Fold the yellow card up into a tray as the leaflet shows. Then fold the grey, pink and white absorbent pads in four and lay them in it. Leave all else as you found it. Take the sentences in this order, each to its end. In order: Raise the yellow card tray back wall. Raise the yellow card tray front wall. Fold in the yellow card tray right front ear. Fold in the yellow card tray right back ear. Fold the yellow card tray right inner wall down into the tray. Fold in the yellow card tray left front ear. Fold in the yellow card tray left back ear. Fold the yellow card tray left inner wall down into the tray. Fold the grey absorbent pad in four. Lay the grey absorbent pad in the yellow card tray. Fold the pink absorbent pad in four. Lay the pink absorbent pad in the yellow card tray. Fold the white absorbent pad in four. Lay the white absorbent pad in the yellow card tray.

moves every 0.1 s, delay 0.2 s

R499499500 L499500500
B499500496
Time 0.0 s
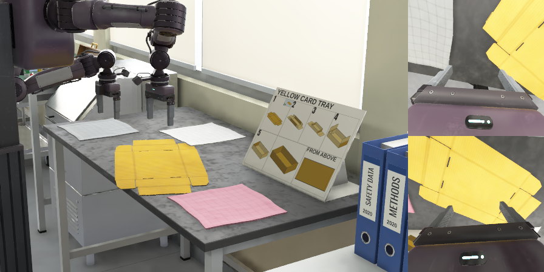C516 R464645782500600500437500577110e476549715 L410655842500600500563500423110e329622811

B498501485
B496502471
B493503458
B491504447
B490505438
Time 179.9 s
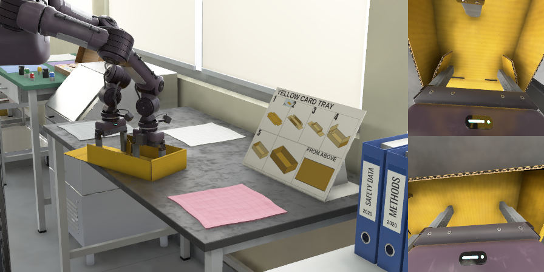C516 R454683775500600500578500437110e436570719 L417680801500600500437500422100e406575864

L473495521500501499482
L477495516500502499500
L480495513501504498496
L482495511501506497500
L483495511501509496500
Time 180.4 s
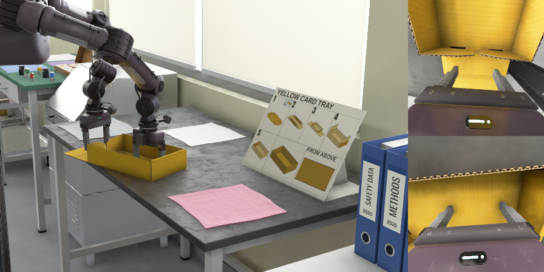C516 R454683775500600500578500437110e436570719 L402677813502600500435501424078e396571878

L485495510500511494500
L486495509500513492495
L486494508501514491500
L487494507501515491500e472492518
L488495506501515491500e465494519
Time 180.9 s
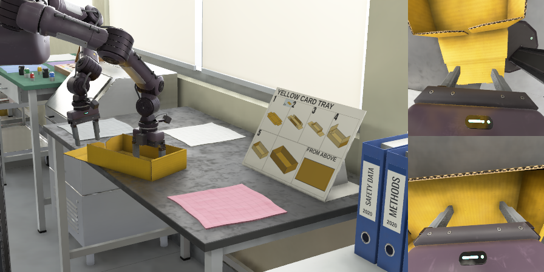C516 R454683775500600500578500437110e436570719 L393675819514599500422511439073e387568886

L488496505501515491500e466494516
L489496505501516491500e467495513
L490496505501516491497e471498509
L490497504500515491500e477501505
L491498504500515491500e481502503
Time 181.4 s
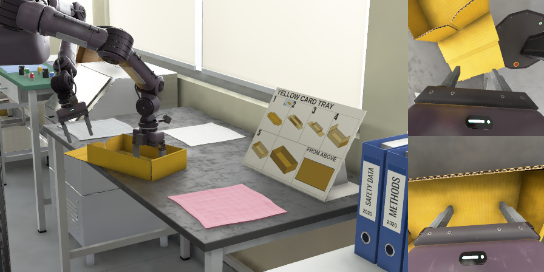C516 R454683775500600500578500437110e436570719 L386672822529596495410526464073e369564895

L491500504501514491500e482504502
L490501504501514491500e483504501
L490503504501514491500e485503501
L490504504501515491500e486502501
L489506504501515491500e485502501
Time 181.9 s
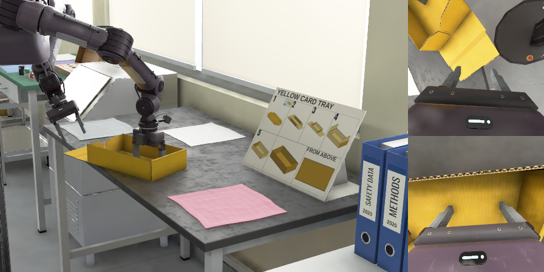C516 R454683775500600500578500437110e436570719 L380672825542590487409541490070e358565897

L489508503501515491500e485503500
L489509502501516491500e488504499
L489510503501515491500e492505499
L490511503500514491500e495507498
L491512502500514492500e494506498
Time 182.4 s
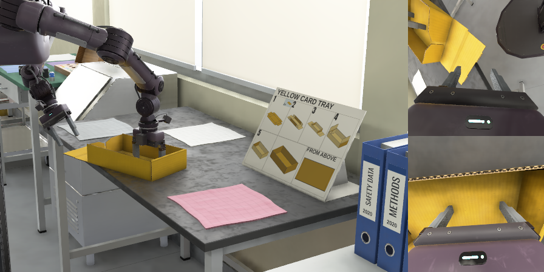C516 R454683775500600500578500437110e436570719 L374676827551582475419556517070e350567897

L492513502501513492500e495508497
L492514501501512493500e496510496
L493514500501511494500e496510496
L494514501501509495500e496510496
L496514500500507496500e496510496
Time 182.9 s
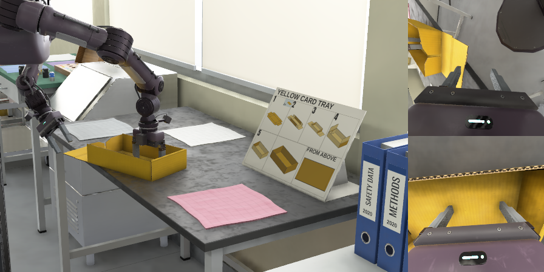C516 R454683775500600500578500437110e436570719 L369683828555574462435567536070e348571895

L498515499500505497500e496511495
L504517495500503499500e500515493
L510519491501502499500
L514519489
L514516488500501500500
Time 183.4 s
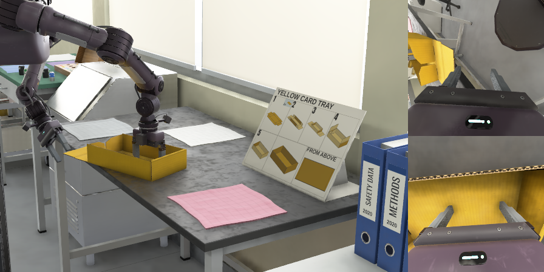C516 R454683775500600500578500437110e436570719 L369692827555571456444571543070e346578892

L509510492
L503503497
hold
hold
L500495500
L500490500
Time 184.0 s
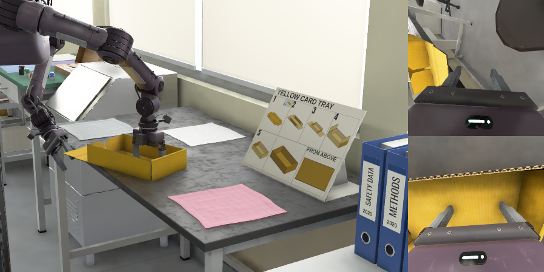C516 R454683775500600500578500437110e436570719 L374698824555571456445571544070e349584889

L500485499
L501482498
L503480497
L504478496
L506477495
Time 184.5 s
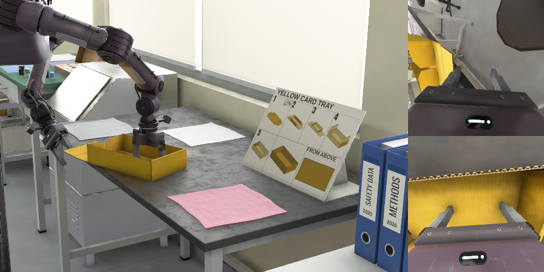C516 R454683775500600500578500437110e436570719 L374692824555571456445571544070e348580892

L507478494
L505486496
L502495498
hold
hold
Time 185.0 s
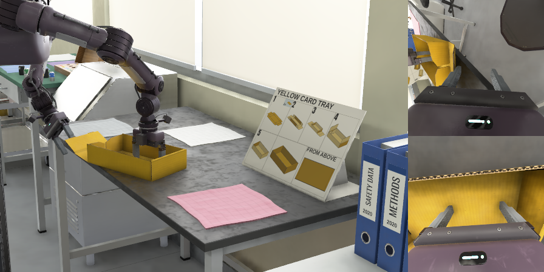C516 R454683775500600500578500437110e436570719 L376681822555571456445571544070e346571895

L507493494497500496500
L514486489495500493500
L516483488498500497500
L517483489502500503500
L518483490505500506500
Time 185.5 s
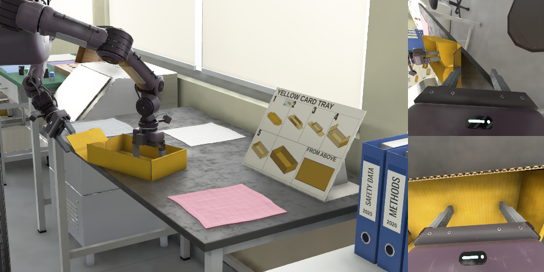C516 R454683775500600500578500437110e436570719 L380677819559566453449576541069e346572895

L518484492506500507500
L519485493506500507500
L518486494505500507500
L511491497503499504500
L504497499
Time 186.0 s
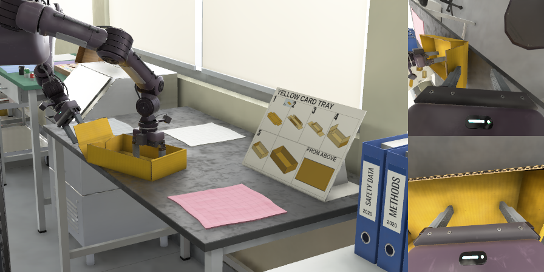C516 R454683775500600500578500437110e436570719 L389668815551576459441565548070e347565898

hold
hold
L508494497503500503500
L516489494505500507500
L520489493506500507500
L521492493506500507500
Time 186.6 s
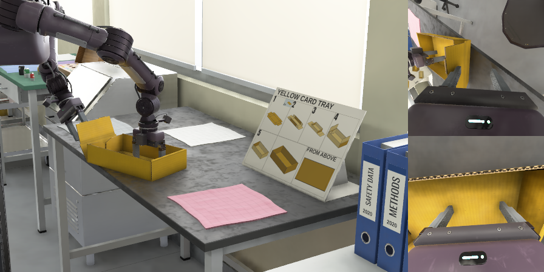C516 R454683775500600500578500437110e436570719 L392666814548579462438561549070e347563898

L521494493505500507500e522504498
L520496493504500506500e523507496
L519499492504500505500e524511494
L517502492505500505493
L517503493505500505500
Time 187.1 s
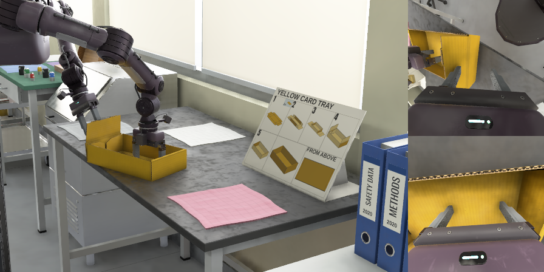C516 R454683775500600500578500437110e436570719 L403662810537588470431548555070e356564897

L516504493505499505489
L514506493504499504500
L511508493503500504485
L507510496503500504500
L506511496503499504500
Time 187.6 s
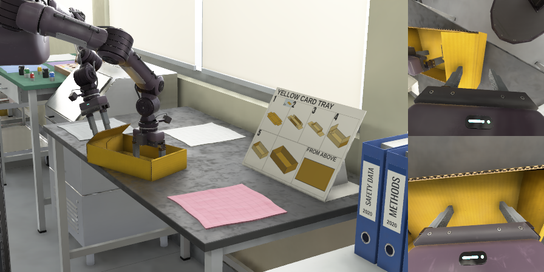C516 R454683775500600500578500437110e436570719 L410663806529593477428537558058e370571892

L505511497504499503500
L503511498503500503500
L502507499502500502500
L501504500501500501497
L500502500
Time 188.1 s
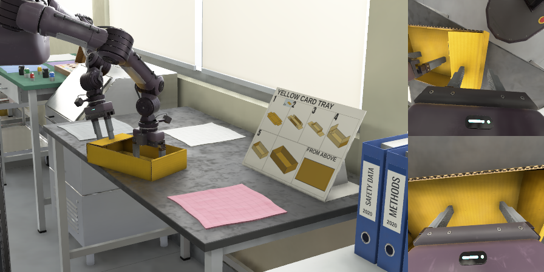C516 R454683775500600500578500437110e436570719 L413668804523596482425529560054e378576887

hold
hold
hold
hold
hold
hold
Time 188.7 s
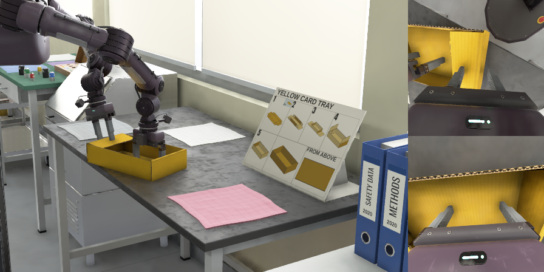C516 R454683775500600500578500437110e436570719 L413669804522596482425528560054e379576887

hold
hold
L503502497502500503496
L506503494504500505500
L506506495504500505500
L503509497504500505504
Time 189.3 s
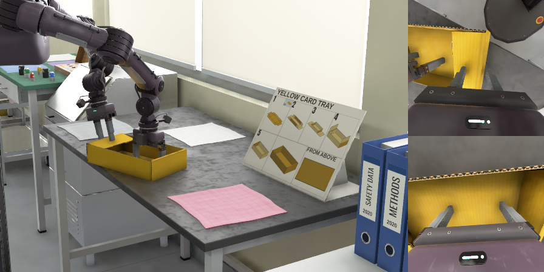C516 R454683775500600500578500437110e436570719 L414669803520597484425525561047e381577885

L501511499505500506500
L501512499506500507500
L500514499506500508500
L500515499506500507497
L498514500505500506500
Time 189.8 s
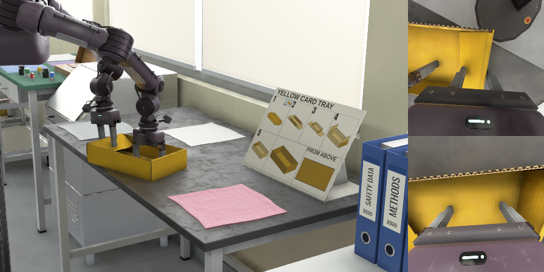C516 R454683775500600500578500437110e436570719 L416674802509599493422511562049e390581877

L497512502504500505485
L496510502503500503500
L496508502501500501468
L499506500
L501504499500500500490
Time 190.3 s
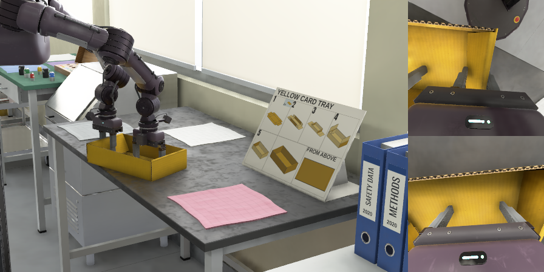C516 R454683775500600500578500437110e436570719 L414680803500600501422499563033e395585870

L500504500500500501490
L498504501500500501490
L496504503501500501490
L495503504501500501490
L495503504501500502490
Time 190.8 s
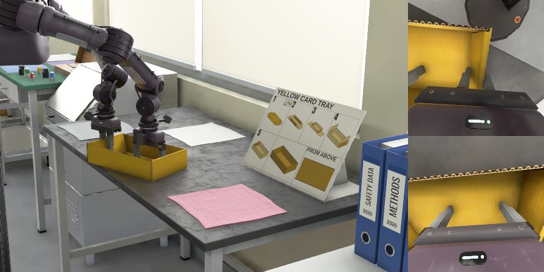C516 R454683775500600500578500437110e436570719 L414680804501600499422502563023e393585871

L495503504502500503490
L495503504502500503490
L496503503502500502491
L496504503502500502491
L497504502502500502492
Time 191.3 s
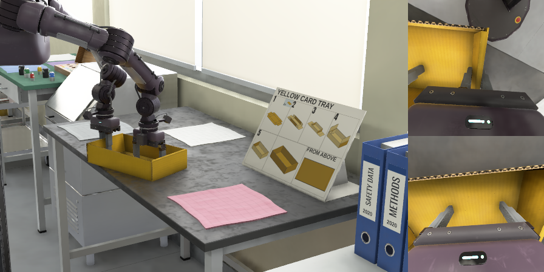C516 R454683775500600500578500437110e436570719 L413680804502600498422502562016e392584873

L497504502502500502493
L499503501501500502495
L499503501501500501495
L499504501501500501497
hold
